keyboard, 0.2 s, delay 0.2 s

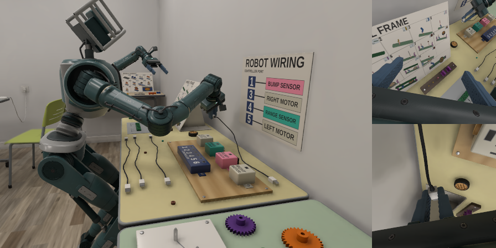R 130 228 1120, 9 78 62, -77 45 -45, 15. L -163 38 1537, 64 62 -45, -57 0 -82, 110. Base. Camera 359, 0 24 97, 100 -1 0

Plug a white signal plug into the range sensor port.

R> a2 r12 s18 k1 q3 l7 x15
